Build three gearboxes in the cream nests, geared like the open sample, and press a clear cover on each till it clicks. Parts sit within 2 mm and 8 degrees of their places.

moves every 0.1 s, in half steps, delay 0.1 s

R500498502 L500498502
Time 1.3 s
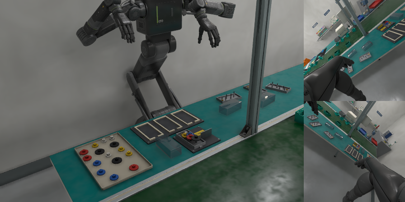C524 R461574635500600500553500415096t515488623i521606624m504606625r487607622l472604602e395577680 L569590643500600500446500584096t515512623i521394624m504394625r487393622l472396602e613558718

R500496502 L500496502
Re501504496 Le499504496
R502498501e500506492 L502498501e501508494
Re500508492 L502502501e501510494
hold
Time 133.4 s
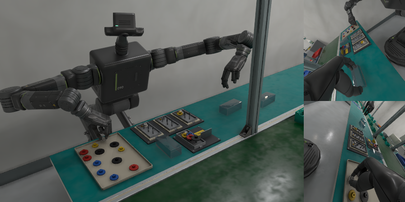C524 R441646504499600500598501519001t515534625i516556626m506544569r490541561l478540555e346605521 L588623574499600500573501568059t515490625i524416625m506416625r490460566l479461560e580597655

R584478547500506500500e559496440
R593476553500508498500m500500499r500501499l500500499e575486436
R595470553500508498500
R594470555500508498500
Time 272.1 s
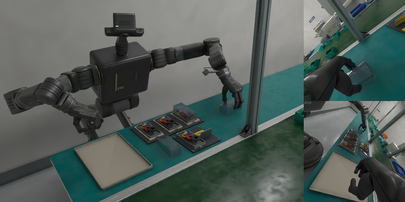C524 R436623475500600500592500539007t518531607i518563608m506543574r490540566l479539560e360602509 L586645560500600500438500578046t515484624i523423625m506423625r490460562l479461556e579599658

L491446498500506500500m500519494r500500497l500500498
L478430495500516500500e501476494
L449438484500534500500r500500497l500500498
L422462474500550500500
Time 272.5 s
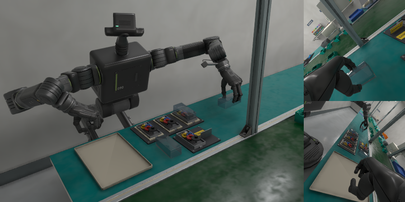C524 R436623475500600500592500539007t518531607i518563608m506543574r490540566l479539560e360601509 L583634558500600500444500583046t515484625i523423625m506423625r491460559l479461554e579597657

L404484468500560500500
L397494468500564500500i499520496r499499499l500499499
L395498468500564500500e505486455
L395498466500564500500e506484447
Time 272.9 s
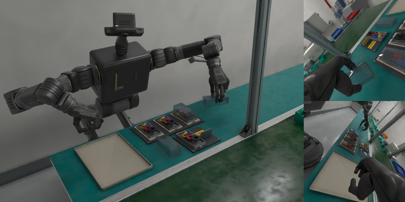C524 R436623475500600500592500539007t518531607i518563608m506543574r490540566l479539560e360601509 L563631551501600500485500599046t515484625i524423625m506423625r490459557l479460552e580594652

L397498466500564502500r500499499l500499499e504482439
L397498466500564502500
L397496468499564502500
L397500468499564502500r500498499
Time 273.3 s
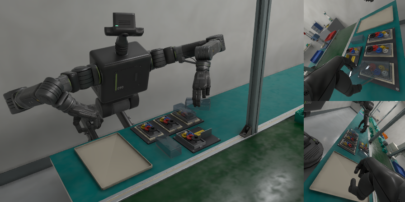C524 R436623475500600500592500539007t518531607i518563608m506543574r490540566l479539560e359601509 L542631543501600501531499595046t515484625i524423625m507423625r490459557l478459551e581590639

L399500467498564500500
L397500468500564500500e484498401
L402500469500558500500e475496399
L410502471500550500500e473502408
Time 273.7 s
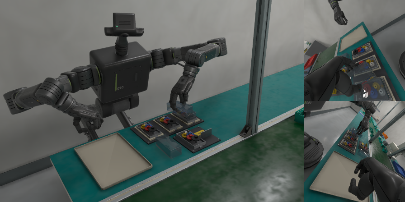C524 R436624475500600500592500539007t518531607i518563608m506543574r490540566l479539560e360601509 L520632536501600501570499571046t515484625i524423625m507423625r490457556l478459551e579590620

L434506481499534502500e477508433
L460508489499518502500
L485506498
hold
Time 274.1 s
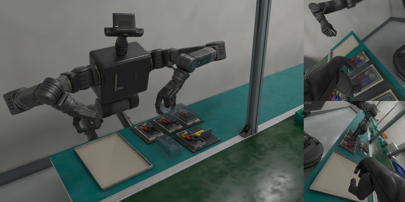C524 R436623475500600500592500539007t518531607i518563608m506543574r490540566l479539560e359601509 L508633531500600500584500554046t515484625i524423625m507423625r490457556l478459551e575591605

L500500502
hold
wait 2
L503510503
L503520503500498500500
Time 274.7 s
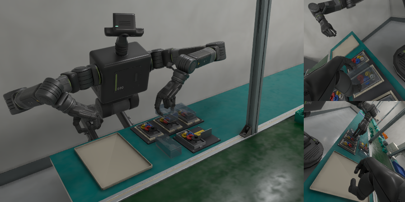C524 R436623475500600500592500539007t518531607i518563608m506543574r490540566l479539560e359601509 L508634531500600500584500555046t515484625i524423625m507423625r490457556l478459551e575591605

L503524503
L501520504
L500516502
L500510502
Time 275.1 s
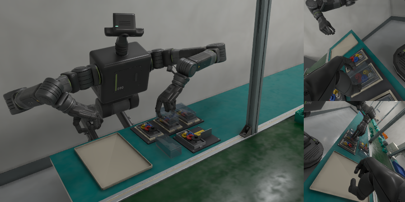C524 R436623475500600500592500539007t518531607i518563608m506543574r490540566l479539560e359602509 L508638531500600500583500555046t515484625i524423625m507423625r490457556l478459551e575593605

L500504502
L500502502
hold
hold
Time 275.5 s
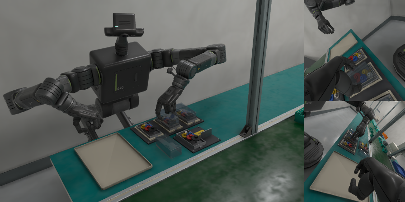C524 R436623475500600500592500539007t518531607i518563608m506543574r490540566l479539560e359601509 L508640531500600500583500555046t515484625i524423625m507423625r490457556l478459551e576594605

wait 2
L499498502498500499500
L499502502
L500504502
L501506504
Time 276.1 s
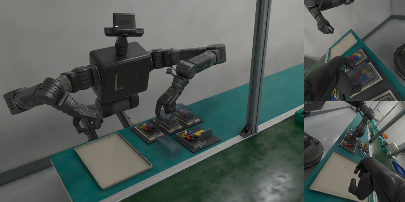C524 R436623475500600500592500539007t518531607i518563608m506543574r490540566l479539560e359601509 L508641531501600499583500555046t515484625i524423625m507423625r490457556l478459551e576594605

L501506504
L500508502
L500508502
L502508501
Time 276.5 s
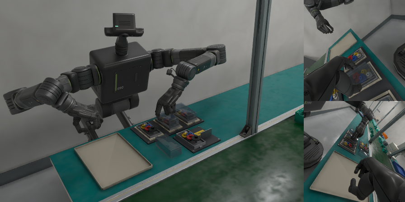C524 R436623475500600500592500539007t518531607i518563608m506543574r490540566l479539560e359601509 L508642531501600499583500555046t515484624i524424626m507423625r490457556l478459551e576595605

L502508501
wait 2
L501500504
L499498504
hold
L497498505
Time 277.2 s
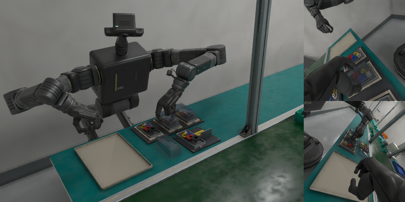C524 R436623475500600500592500539007t518531607i518563608m506543574r490540566l479539560e360602509 L508643531501600499583500555046t515484624i524424626m507423625r490457556l478459551e576595605

Lt505463489l500499500
L499498504
L499500504
L499502504
L501504504
L501504504
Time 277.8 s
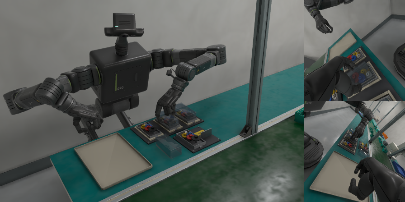C524 R436623475500600500592500539007t518531607i518563608m506543574r490540566l479539560e359601509 L508643531501600499583500555046t515484624i524424626m506423625r490457556l478458551e576595605

L500506502
L500508502
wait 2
L503518503e500504500
L503526503e500506498
L503536503t503463489
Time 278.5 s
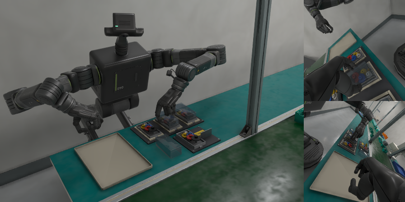C524 R436623475500600500592500539007t518531607i518563608m506543574r490540566l479539560e360601509 L508643531500600499583500555046t515484624i524424625m507424625r490457556l478458551e576595605

L503542503
L503542503
L503536505
L503516505
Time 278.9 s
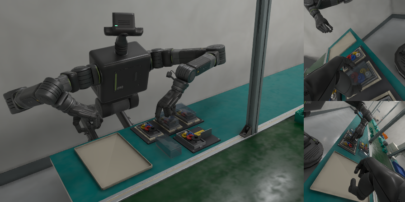C524 R436623476500600500592500539007t518531607i518563608m506543574r490540566l479539560e360601508 L507645531500600498583501555045t515486624i524425625m506425624r490457556l478458551e576596605

L503504505
L503494505
L503486505
L503480503
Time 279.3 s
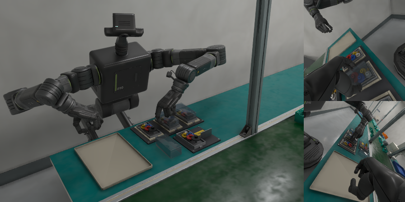C524 R436624475500600500592500539007t518531607i518563608m506543574r490540566l479539560e360602508 L508645531501600499583500555046t515485624i524425625m506425624r490457556l478458551e576596605

L501480504
L501488504500500500500
hold
hold
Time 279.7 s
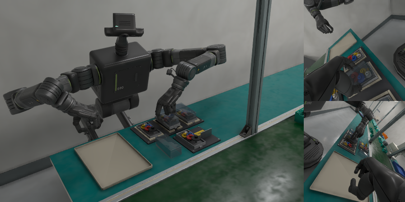C524 R436623475500600500592500539007t518531607i518563608m506543574r490540566l479539560e359601509 L508642532501600499583500555046t515485624i524424625m506424625r490457556l478458551e576595605

hold
L500502502
L500504500
L500508500
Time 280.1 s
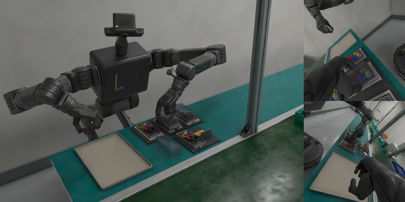C524 R436623475500600500592500539007t518531607i518563608m506543574r490540566l479539560e359601509 L508642531500600499583500555046t515485624i524424625m506424625r490457556l478458551e576595605

L500508502
L501508504
L501508504
hold
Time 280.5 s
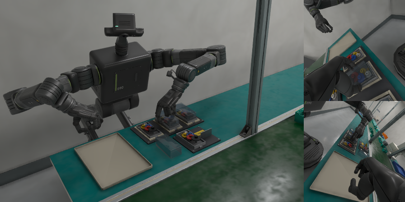C524 R436623475500600500592500539007t518531607i518563608m506543574r490540566l479539560e359601509 L508644531500600499583500555046t515485624i524424625m506424625r490457556l478458551e576596605

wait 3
L501502504t502471493i498514497m499514496
Lt501490499i499505499m500505499
Lt500501500i500499500m500499500
L502502501t500501500
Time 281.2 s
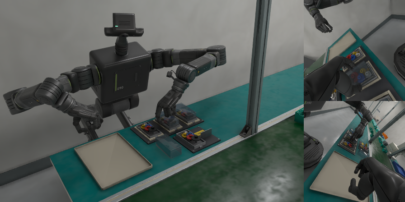C524 R436623475500600500592500539007t518531607i518563608m506543574r490540566l479539560e359601509 L508645531500600499583500555047t515486624i524424625m506424625r490457556l478458551e576597605

Lt500502500i500498500m500498500
Lt500502500i500498500m500498500
Lt500506500i500495500m500495500r500501501l500501501
Li500493500m500492501r500500503l500500503
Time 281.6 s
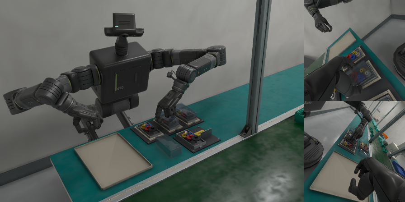C524 R436623475500600500592500539007t518531607i518563608m506543574r490540566l479539560e360601509 L508645531500600499583500555052t515488624i524421625m506421625r490457556l478458551e576597605

Lt500503500i500495500m500494501r500501505l500501504
Li500498500m500498500r500503505l501502506
L499494502t500499500m500501500r500502506
L499482502r500500503l500501502e498486499
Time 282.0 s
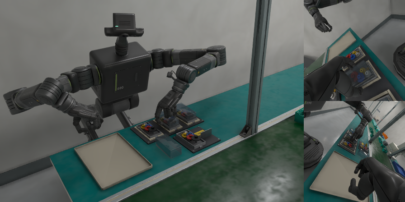C524 R436623475500600500592500539007t518531607i518563608m506543574r490540566l479539560e359601509 L508645531500600499583500555062t515492624i524415625m506415625r490459561l478460556e576597605

L501466504t500499500r500499503l500500502
L508450506r500500502
L517442512502500501500
L540458527
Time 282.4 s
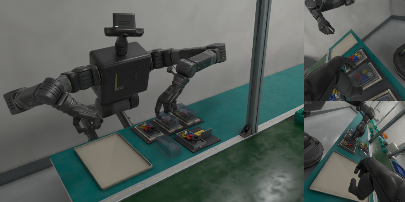C524 R436623475500600500592500539007t518531607i518563608m506543574r490540566l479539560e359601509 L509637532500600499583500555061t515491624i524415625m506415625r490459565l478460559e576593606

L562478542l501501501e520502557
L576494551e524510574
L576498551r500500501e520512573
L561504540
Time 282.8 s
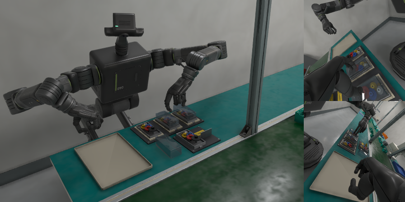C524 R436623475500600500592500539007t518531607i518563608m506543574r490540566l479539560e359601509 L521633540500600500583500555061t515491624i524415625m506415625r490459566l479461560e579593617

L542506529
L520506516
L505504505
hold
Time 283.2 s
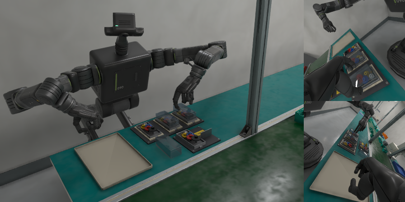C524 R436623475500600500592500539007t518531607i518563608m506543574r490540566l479539560e359601509 L529635545500600500583500555061t515491624i524415625m506415625r490459566l479461560e581596627

hold
hold
L500508502
L499518502498500499500
L499528502
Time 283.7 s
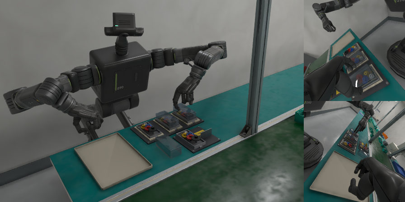C524 R436623475500600500592500539007t518531607i518563608m506543574r490540566l479539560e359601509 L529636545500600500583500555061t515491624i524415625m506415625r490459566l479461560e581596626

L500528502
L500522502
L500512502
hold
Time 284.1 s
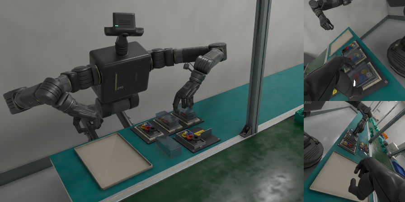C524 R436623475500600500592500539007t518531607i518563608m506543574r490540566l479539560e359601509 L529641545500600500583500555061t515491624i524415625m506415625r490459566l479461560e582599627

hold
Lt500497500i500503500m500503500
Lt500495500i500505500m500505500
Lm500505500
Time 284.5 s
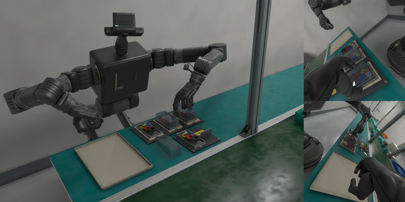C524 R436623475500600500592500539007t518531607i518563608m506543574r490540566l479539560e359601509 L529642545500600500583500555058t515490624i524417626m506417625r490459566l479461560e582599627

Lt500495500i500505500m500505500
Lt500496500i500505500m500505500
Lt500496500i500505500m500505500
Lt500495499i500503499m500503499
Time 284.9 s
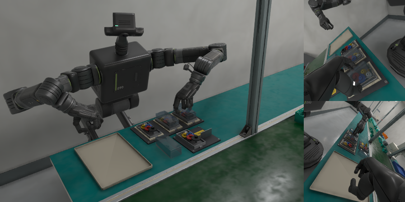C524 R436623475500600500592500539007t518531607i518563608m506543574r490540566l479539560e359601509 L529642545500600500583500555049t515487624i524422626m506422626r490459566l479461560e582599627

Lt501480497i499508499m500508498r500500497l500500498
Lt503467492i498514497m499514495
Lt503464490i498517497m499516495l501500497
Lt503464490i498519496m499519494r500500497l501499497
hold
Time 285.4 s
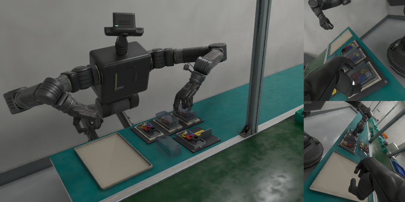C524 R436623475500600500592500539007t518531607i518563608m506543574r490540566l479539560e359601509 L529642545500600500583500555046t515484624i523423625m506423625r490460563l479461557e582599627

Lr500500497l500500497
L500498500r500500497l500500498
L501498498
Lt503464489r500499497l500499498
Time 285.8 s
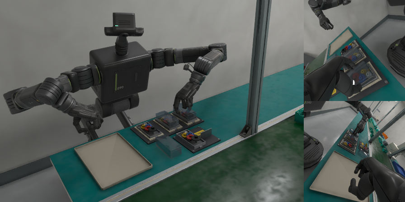C524 R436623475500600500592500539007t518531607i518563608m506543574r490540566l479539560e359601509 L529642545500600500583500555046t515484624i523423625m506423625r491460560l479461554e582599627

L502498500
L502500500
L500502502r499499498l500499499
hold
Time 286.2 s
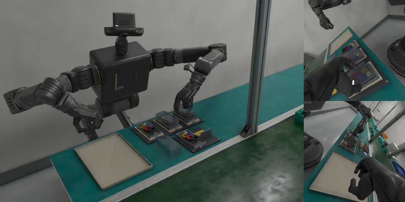C524 R436623475500600500592500539007t518531607i518563608m506543574r490540566l479539560e359601509 L529642544500600500583500555046t515484624i523423625m506423625r491459558l479460552e582599626

L501504504
L499506504
L499506504
hold
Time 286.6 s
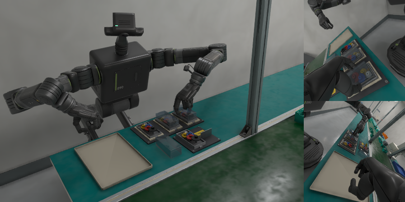C524 R436623475500600500592500539007t518531607i518563608m506543574r490540566l479539560e359601509 L529643545501600499583500555046t515484624i523423625m506423625r490458556l478459552e582600626

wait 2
L501514504
L499524504
L499534504
L501542504
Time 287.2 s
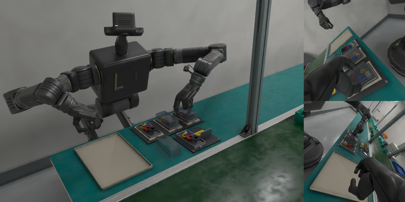C524 R436623476500600500592500539007t518531607i518563608m506543574r490540566l479539560e359601509 L529644545501600498583500555046t515485624i523424625m506424624r490458556l478459552e582600627

Le501510498
hold
L503516503
L503504505
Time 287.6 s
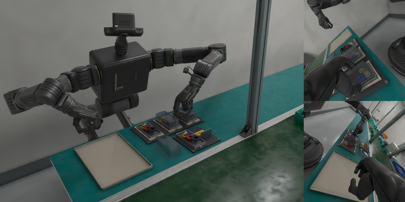C524 R436624475500600500592500539007t518531607i518563608m506543574r490540566l479539560e360602508 L528645545501600498583501555046t514486624i523425625m506425624r490458556l478459552e582600627

L503494503
L501488504
L501486504
hold
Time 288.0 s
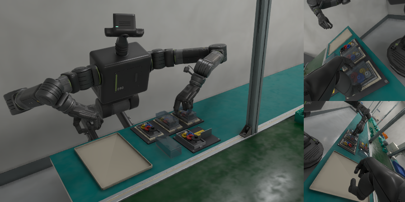C524 R436624475500600500592500539007t518531607i518563608m506543574r490540566l479539560e360602508 L529644545500600500583500555046t514485624i523424625m506424624r490458556l478459552e582600626

hold
hold
hold
L500500502
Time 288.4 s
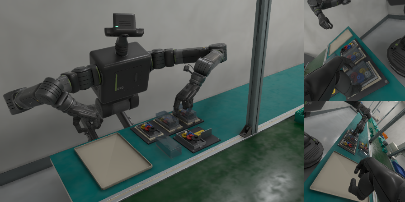C524 R436623475500600500592500539007t518531607i518563608m506543574r490540566l479539560e359602509 L529643545500600499583500555046t514485624i523424625m506424625r490458556l478459552e582600627

L500504502502500501500
L500506502
L500506502
L500504502
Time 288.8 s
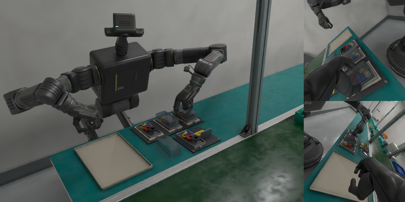C524 R436623475500600500592500539007t518531607i518563608m506543574r490540566l479539560e359602509 L529644545500600500583500555046t514485624i523424625m506424625r490458556l478459552e582600626

L499504504
hold
L500502502t503472494i499514498m500514497r500499499l500499499
L500502502t501490499i500505499m500505499r500499500l500500499
Lt500501500i500499500m500499500r500501500l500500501
Lt500501500i500498500r500501500l500501501
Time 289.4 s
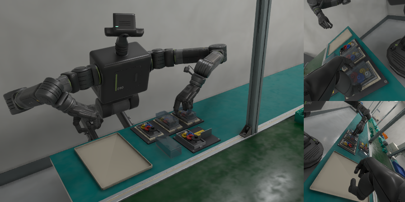C524 R436623475500600500592500539007t518531607i518563608m506543574r490540566l479539560e360602509 L529645545500600500583500555046t515486624i523424625m506424624r490458556l478458551e582600626

Lt500501500i500498500m500498500
Lt500502500i500498500m500498500
Lt500506500i500495500m500494500r500500501l501500501
Li500493500m500493501r500501504
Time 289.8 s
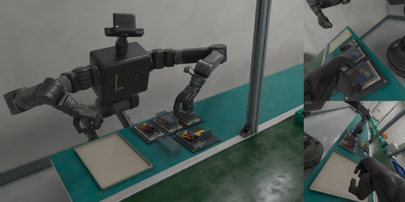C524 R436623475500600500592500539007t518531607i518563608m506543574r490540566l479539560e360602509 L529645545500600501583500555051t514488624i523421625m506421624r490459556l478459552e582600626

Lt500503500i500496500m500495501l501501505
Lt501500500i500498500r500501507
L500496502t501498500l500501503
L500480502r500500504l500500502
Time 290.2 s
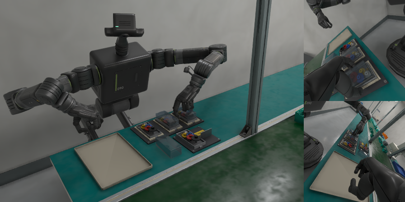C524 R436623475500600500592500539007t518531607i518563608m506543574r490540566l479539560e360602509 L529645545500600501583500555062t514492624i523416625m506415625r490460561l479460556e582600626

L500462500r500500502l500500502
L497446495r500500502e495472487
L491442482
L483456455l501500501
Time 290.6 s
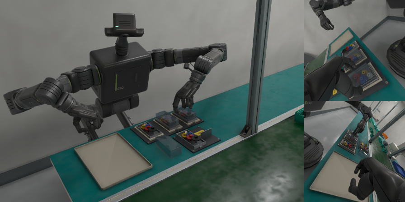C524 R436623475500600500592500539007t518531607i518563608m506543574r490540566l479539560e359602509 L528639544500600501583500555060t515491624i523416625m506415625r490460565l478460558e582598625

L474482428500502500500
L465496410
L465500408l500501501e464492406
L465498408498502499500e459492407
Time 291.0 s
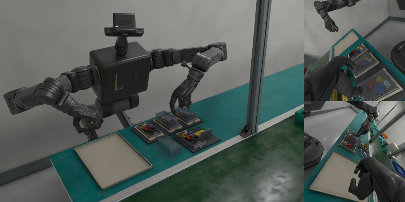C524 R436623475500600500592500539007t518531607i518563608m506543574r490540566l479539560e360602509 L524634531500600501584500554060t515491624i523416625m506415625r490460566l479460559e578594611

L465498408e453498411
L464502406498502500500e444502407
L467500407
L467500409
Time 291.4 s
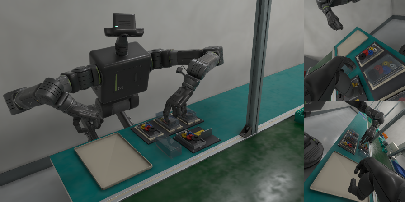C524 R436623475500600500592500539007t518531607i518563608m506543574r490540566l479539560e359601509 L516634510500600501585500553060t515491624i523416625m506415625r490460566l479461560e568593591

L468502411498502500500
L470506421
L476510436
L483510457498500499500
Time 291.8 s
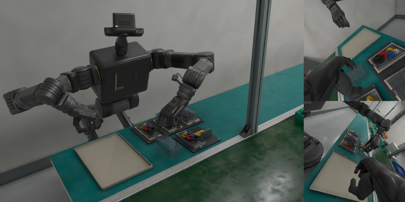C524 R436623475500600500592500539007t518531607i518563608m506543574r490540566l479539560e359601509 L510635491499600501585500552060t515491624i523416625m506415625r490460566l479461560e554595575

L490510476
L498504492
hold
L502498501
